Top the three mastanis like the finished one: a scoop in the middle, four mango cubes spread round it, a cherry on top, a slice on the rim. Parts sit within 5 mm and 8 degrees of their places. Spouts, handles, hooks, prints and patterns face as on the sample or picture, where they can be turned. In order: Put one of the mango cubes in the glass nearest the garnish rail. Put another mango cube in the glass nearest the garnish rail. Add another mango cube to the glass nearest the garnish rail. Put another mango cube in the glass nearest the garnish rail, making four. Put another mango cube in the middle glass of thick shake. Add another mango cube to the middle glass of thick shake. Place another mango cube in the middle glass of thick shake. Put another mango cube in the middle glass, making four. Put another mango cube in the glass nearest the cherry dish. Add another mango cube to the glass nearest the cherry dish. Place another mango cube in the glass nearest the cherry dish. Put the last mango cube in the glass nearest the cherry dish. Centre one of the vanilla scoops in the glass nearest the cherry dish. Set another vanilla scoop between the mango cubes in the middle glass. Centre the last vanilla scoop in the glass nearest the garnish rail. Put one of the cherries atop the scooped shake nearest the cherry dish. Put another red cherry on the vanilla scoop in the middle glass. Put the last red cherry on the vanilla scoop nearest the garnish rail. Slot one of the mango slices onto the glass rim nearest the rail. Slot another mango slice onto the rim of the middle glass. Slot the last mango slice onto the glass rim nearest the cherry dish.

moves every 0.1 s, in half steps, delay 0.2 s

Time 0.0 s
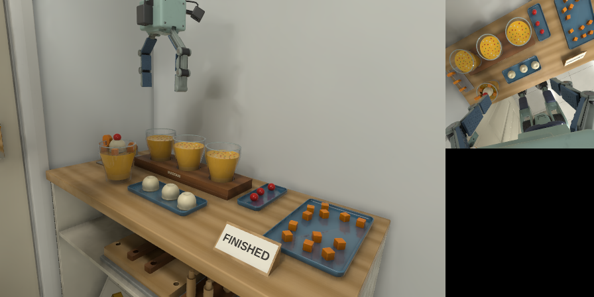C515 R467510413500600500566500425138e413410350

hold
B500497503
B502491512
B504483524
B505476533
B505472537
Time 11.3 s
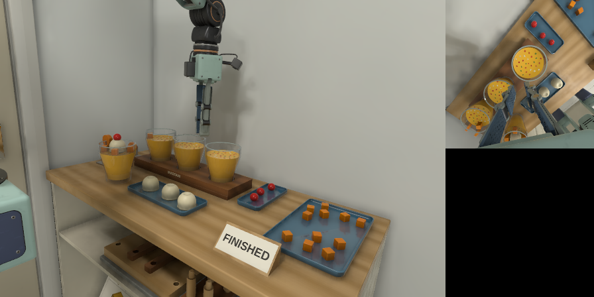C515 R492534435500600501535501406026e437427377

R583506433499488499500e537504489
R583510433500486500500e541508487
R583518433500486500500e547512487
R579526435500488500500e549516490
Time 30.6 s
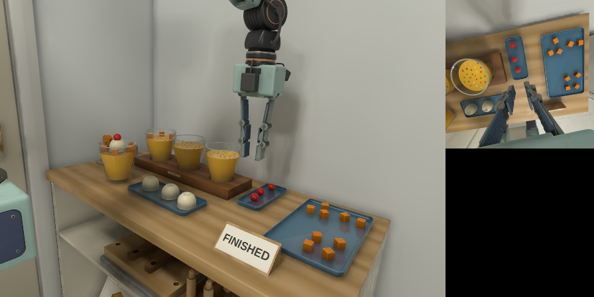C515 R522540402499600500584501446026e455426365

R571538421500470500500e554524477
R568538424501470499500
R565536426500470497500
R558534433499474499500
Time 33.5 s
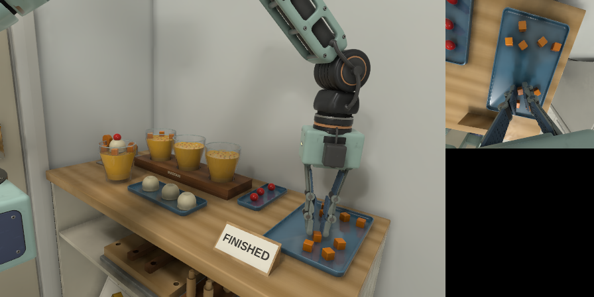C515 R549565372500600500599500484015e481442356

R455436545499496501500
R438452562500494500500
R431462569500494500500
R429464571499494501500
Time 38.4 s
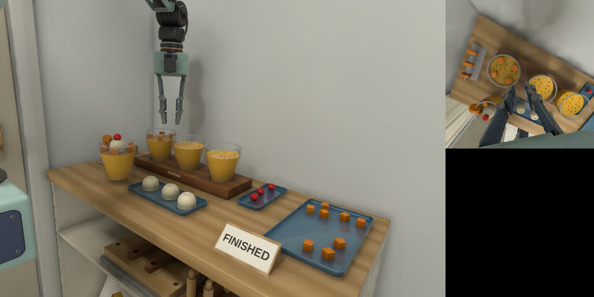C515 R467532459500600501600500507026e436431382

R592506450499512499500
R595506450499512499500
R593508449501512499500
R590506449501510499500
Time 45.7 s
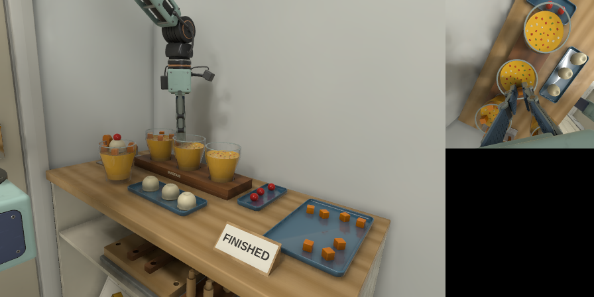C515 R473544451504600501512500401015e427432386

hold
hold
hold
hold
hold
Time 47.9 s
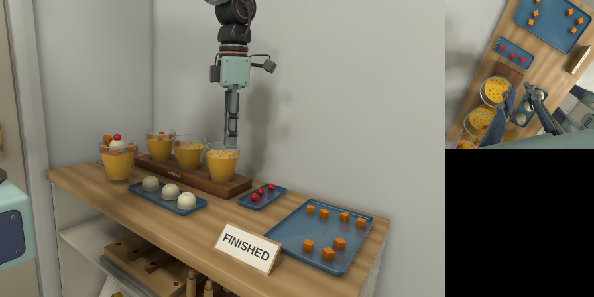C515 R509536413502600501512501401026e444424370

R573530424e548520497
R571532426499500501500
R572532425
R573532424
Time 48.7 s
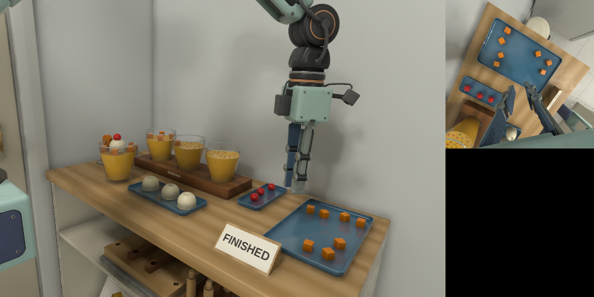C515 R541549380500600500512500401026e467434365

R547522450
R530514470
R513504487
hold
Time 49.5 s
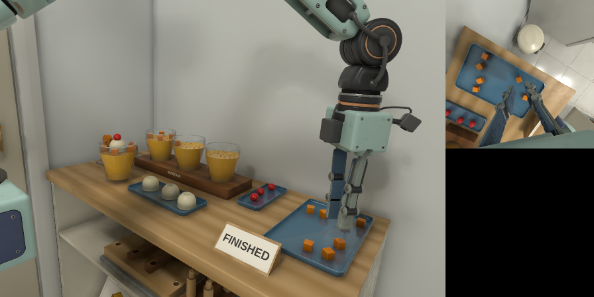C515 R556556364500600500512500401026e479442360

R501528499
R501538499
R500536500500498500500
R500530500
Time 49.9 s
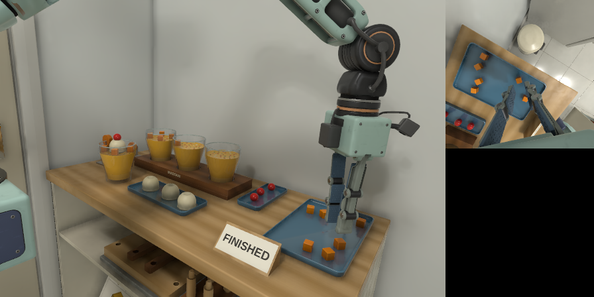C515 R556559364500600500512500401026e480443360

R500522500
R500512500
R500506500
hold
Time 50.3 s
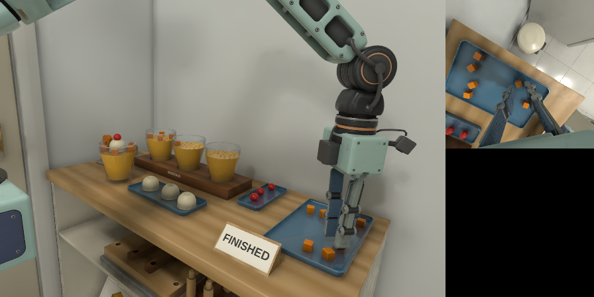C515 R556565364500600500513500401026e483446361

hold
R500500500500500500487
hold
hold
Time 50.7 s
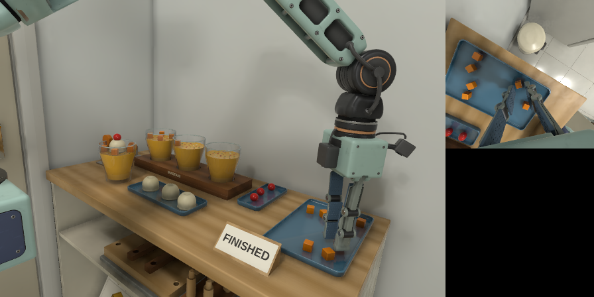C515 R556566364500600500513500401026e483447361

hold
hold
hold
R500482500
R497460503
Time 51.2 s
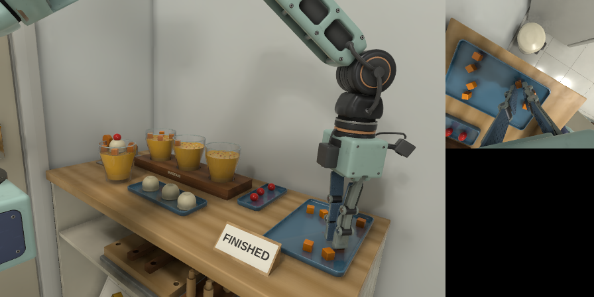C515 R556566364500600500513500401015e483447361

R487440516500492500500
R473430533500484500500
R455440554500474500500
R442456569499466501500e448464518
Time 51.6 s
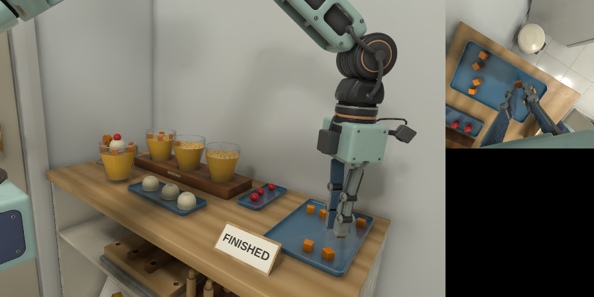C515 R555559365500600500515500401015e480442360

R436466578499462501500e449470520
R436470578499462501500e452472514
R435468576501462501500e455474511
R435468576501462501500e456476510
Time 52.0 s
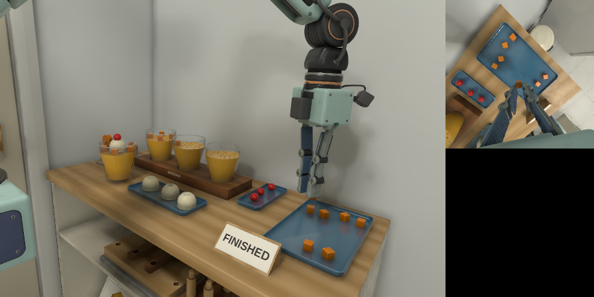C515 R543548379500600500538500407015e468434363

R435468579500462500500e459478507
R436470578500462500500e465484507
R436470578499462501500
R435472576499462501500
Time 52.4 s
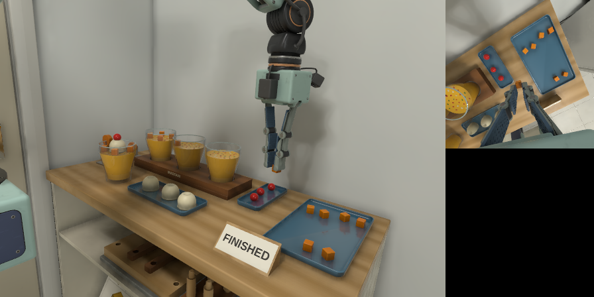C515 R529541396501600500563500422015e458428365

R435478579501462501500
R434486581501462501500
R434492581500462500500
R432498582500462500500
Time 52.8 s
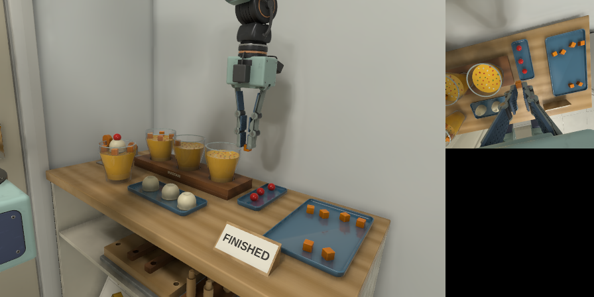C515 R515535413500600500582500443015e451426367

R432500582501462501500
R434500581501462501500
R434500581500462500500
R432500582500462500500
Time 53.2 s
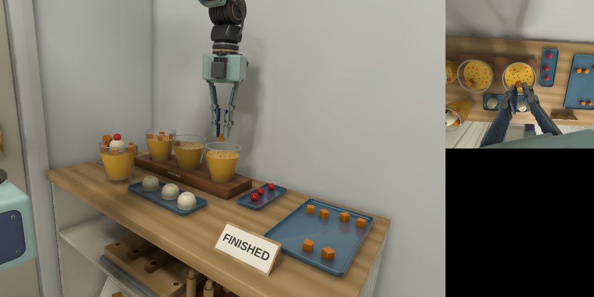C515 R500534431500600500595500469015e447427372

R434502578501462501500
R441500571501466501500
R456500552501476501500
R472500534500484500500
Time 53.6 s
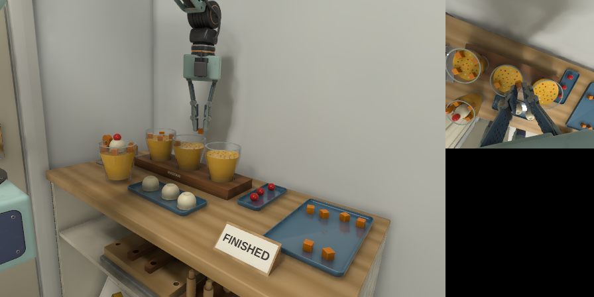C515 R486534449500600500600500498015e444431379

R487500516
R496500504
R500500500503500500500
hold
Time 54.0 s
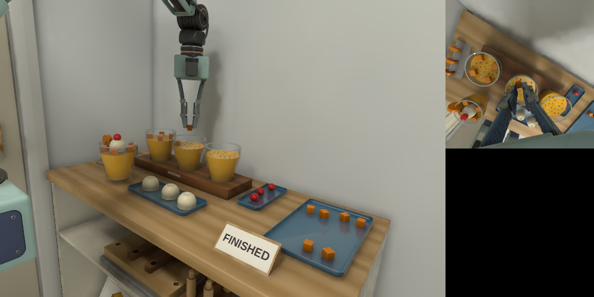C515 R479534457500600499599500512015e443434383

hold
R501514501
R503528500
R501536499
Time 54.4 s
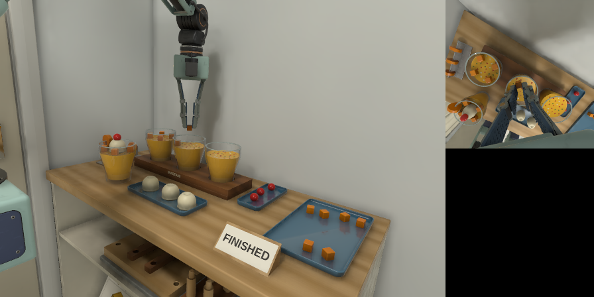C515 R479534457500600500599500512015e443434383

R499532499
R499526501
R500522500
R500514500
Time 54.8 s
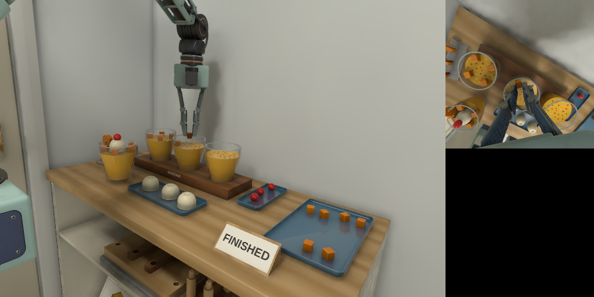C515 R479541457500600500599500512015e444435384

R500506500500500500505
R500502500
hold
hold
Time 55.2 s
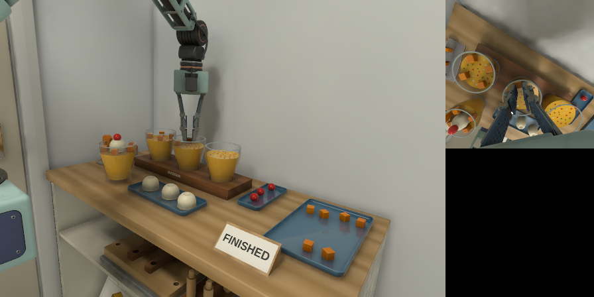C515 R479544457500600500599500512017e444437385

hold
hold
R500482500
R501462499500500500506
R507446493500498500500
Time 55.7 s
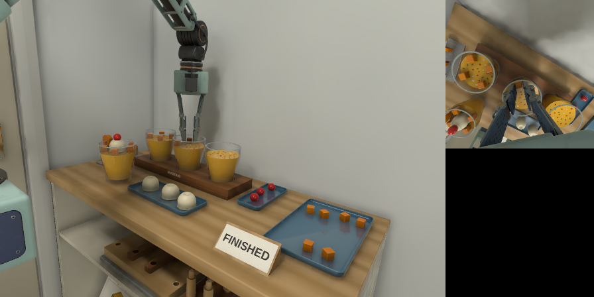C515 R479544457500600500599500512020e444437385

R518444484500494500500
R542464469500484500500
R566490450499474501500
R581506439499468501500e531494475
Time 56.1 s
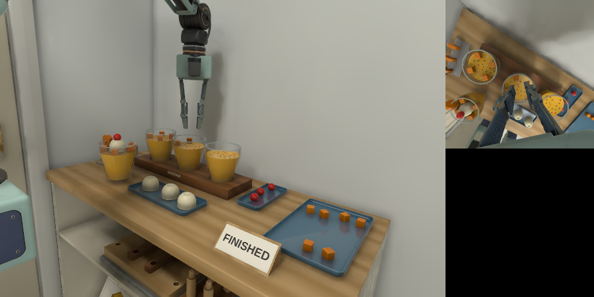C515 R482533455500600501599500516026e444433382

R583508436500468500500
R583508433500466500500
R588508432499466499500
R588510432499466499500
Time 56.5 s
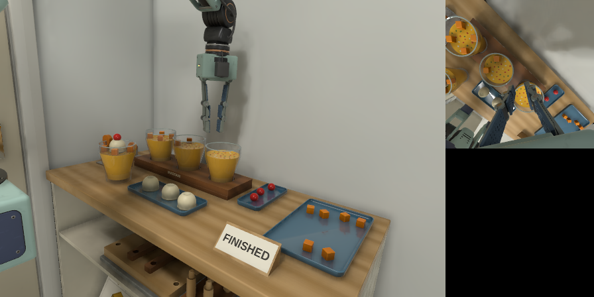C515 R499533442500600500593500538026e450431376

R586512433500466500500
R586516433500466500500
R585524435501466499500
R582534438500466497500
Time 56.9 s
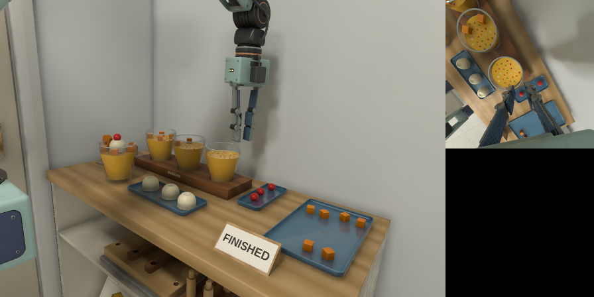C515 R518536427499600500580501560026e460432369

R578542439499466499500
R576548440500466500500
R576550440500466500500
R569548445501468499500
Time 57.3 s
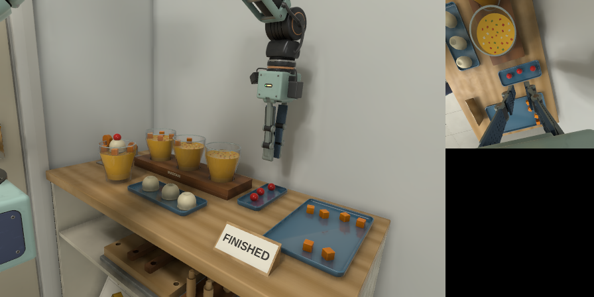C515 R535544413500600500561501579026e471437364

R565546449500472497500
R549534462500478497500
R531522477500486500500
R513510490500494500500
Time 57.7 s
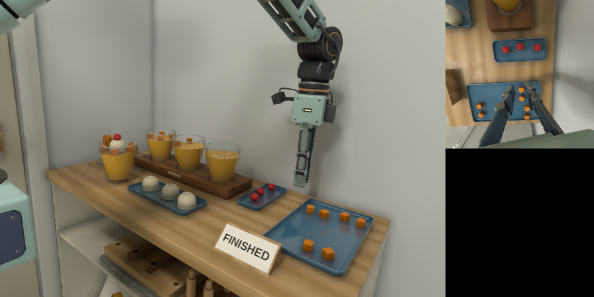C515 R550554401500600500542500591026e482445359

R504504496
hold
hold
R500514500
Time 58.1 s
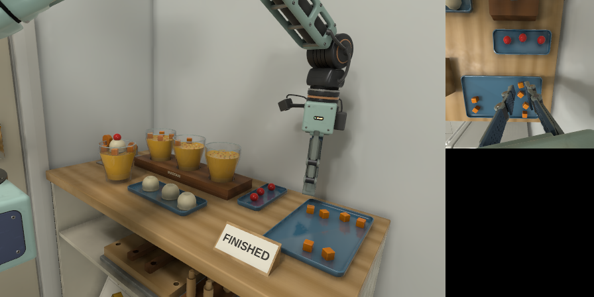C515 R553556399500600500538500593026e486448358

R499528501500498500500
R499536501
R500534503501498499500
R500530500
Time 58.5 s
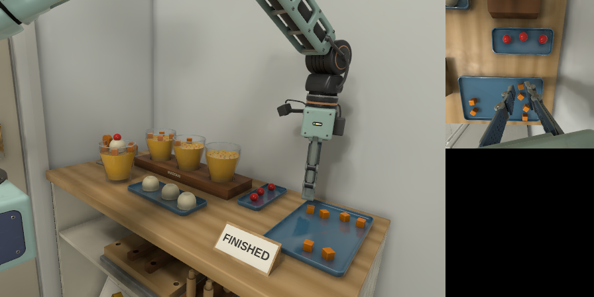C515 R553560399500600500537500593026e486449358

R500522500
R500514500
hold
hold
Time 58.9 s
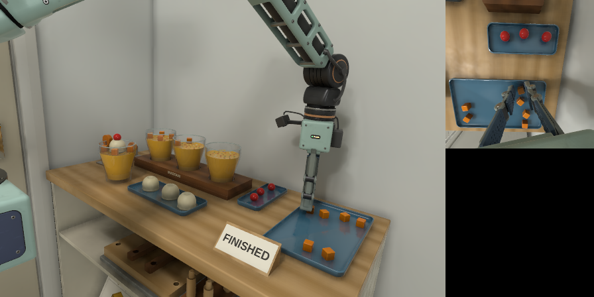C515 R553566399500600500536500593026e488452359

R500500500500500500487
hold
hold
hold
hold
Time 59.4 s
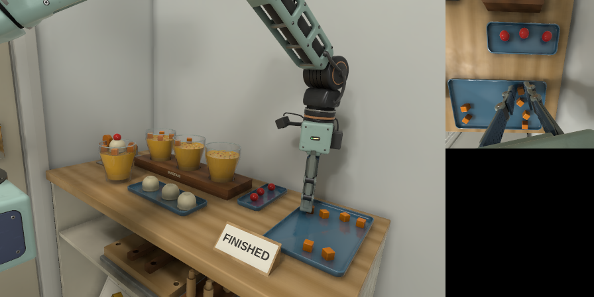C515 R553566399500600500536500593020e488452359

hold
R500482500
R499462501
R487440510500496500500
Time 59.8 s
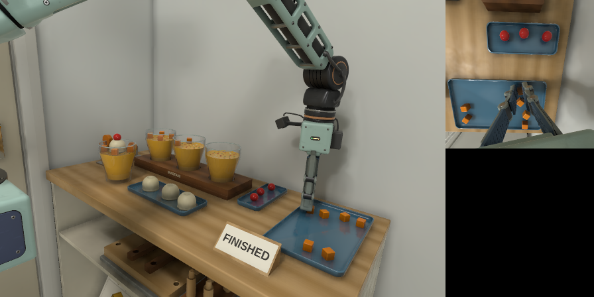C515 R553566399500600500536500593015e488452359

R473426521500494500500
R452428537499490501500
R434440550499486501500e452456517
R425448558499484501500
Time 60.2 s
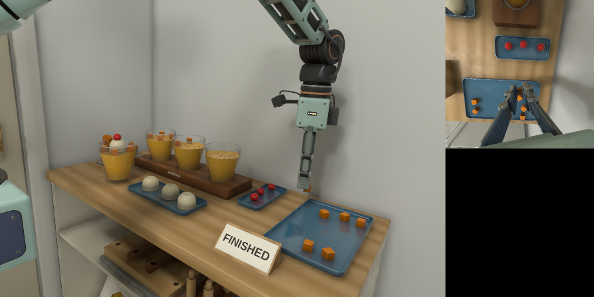C515 R549552403500600501533499594015e484446358

R424448560500482500500
R424452560500482500500
R422458558499484501500
R417468564499484501500
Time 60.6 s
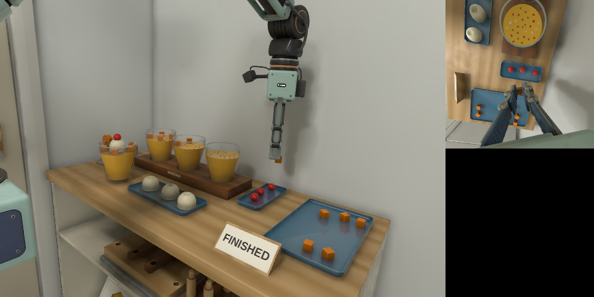C515 R533540415501600500521500598015e473437361

R415480565500482500500
R417490567500482500500
R417496567500484503500
R414500567500484503500
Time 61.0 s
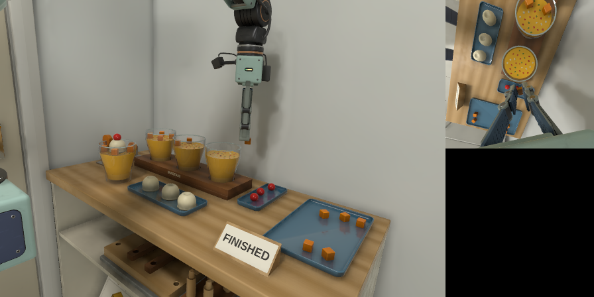C515 R515534429501600500508500600015e464432365

R415502565500484500500
R418502562500484500500
R424500560501484501500
R443500545501488501500
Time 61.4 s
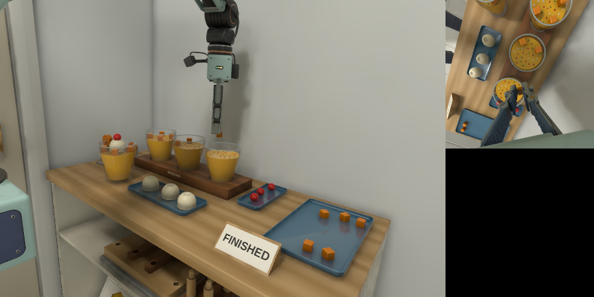C515 R496534444500600499496501600015e459432371

R465498527
R483500511500498500500
hold
hold
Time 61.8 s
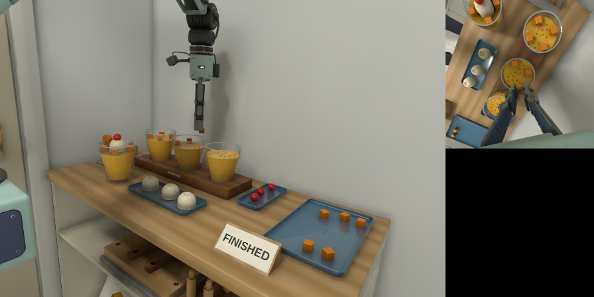C515 R485534452500600500489500599015e455433376

hold
R501514501
R501528501
R500534500
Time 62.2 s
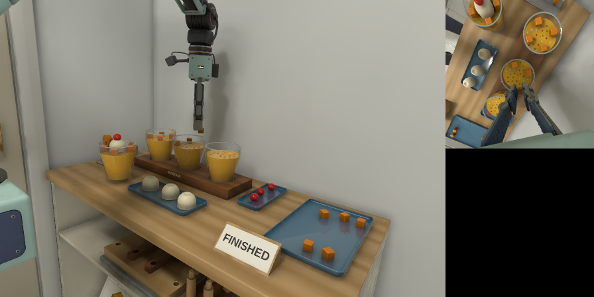C515 R485534452500600500488500599015e455433376

R500532500
R500528500
R501522499
R501514499
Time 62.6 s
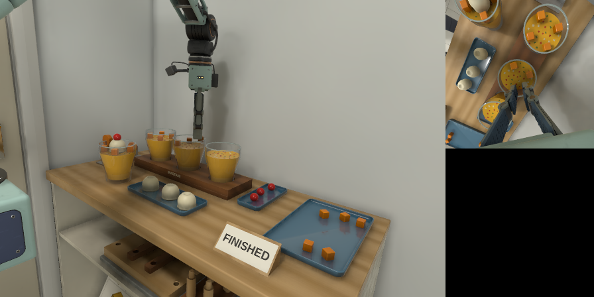C515 R485541452500600500488500599015e456435378

R500506500500500500505
hold
hold
hold
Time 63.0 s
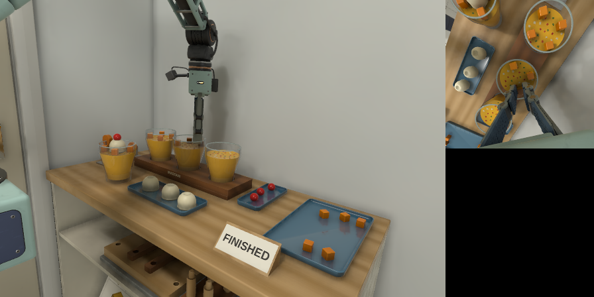C515 R485544452500600499488501599019e457436378

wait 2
R500482500
R501462499500500500506
R507446496501502499500
R516444490500508500500
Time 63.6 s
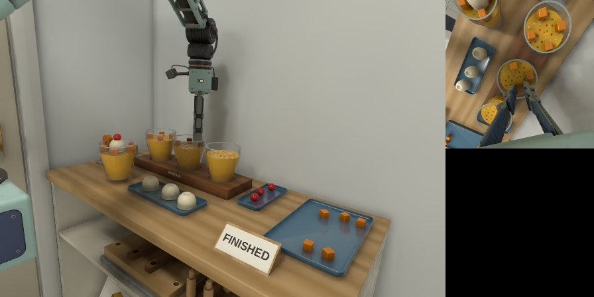C515 R485541452500600499488501599020e456436378

R532464476500518500500
R552492462500528500500
R565506452500534500500
R569508450499536501500
